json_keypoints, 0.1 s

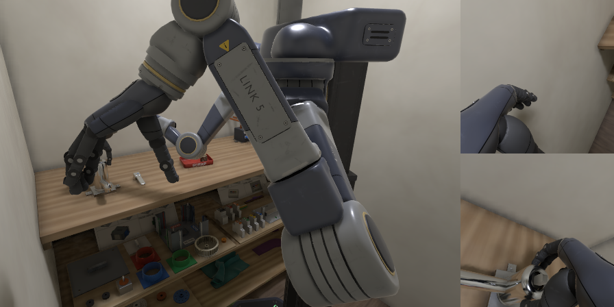R 641 -276 117, 0 -2 -100, 99 16 0, 52, tips 15 10 125, 24 77 125, 7 77 125, -10 43 56, -22 42 51. L 361 337 326, 0 0 -100, -100 0 0, 96, tips 15 12 123, 21 -106 124, 4 -106 125, -13 -107 122, -28 -104 102. Base. Camera 263 684 480, -12 -94 -33, -99 12 1
{"right": {"points": [640.9, -273.1, 237.0, 605.6, -281.3, 117.1, 676.7, -269.8, 117.0], "thumb": [15.1, 10.0, 124.5], "index": [23.7, 76.6, 125.1], "middle": [6.6, 77.4, 125.5], "ring": [-9.9, 43.2, 55.8], "little": [-21.8, 41.9, 50.8]}, "left": {"points": [361.0, 337.4, 446.2, 302.7, 337.2, 326.3, 418.7, 337.3, 326.1], "thumb": [15.0, 12.0, 123.1], "index": [21.1, -105.7, 124.2], "middle": [4.0, -106.2, 125.3], "ring": [-12.6, -106.9, 121.5], "little": [-28.2, -104.4, 102.2]}, "base": [0.0, 0.0, 0.000]}

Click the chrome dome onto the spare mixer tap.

{"right": {"points": [635.0, -277.2, 256.4, 592.1, -288.2, 136.9, 676.9, -272.9, 136.1], "thumb": [15.1, 2.1, 123.5], "index": [23.7, 88.7, 125.1], "middle": [6.6, 88.4, 124.5], "ring": [-9.9, 41.2, 59.8], "little": [-21.8, 39.9, 54.8]}, "left": {"points": [361.8, 337.1, 445.9, 303.4, 336.9, 326.1, 419.4, 337.0, 325.7]}, "base": [0.0, 0.0, 0.001]}
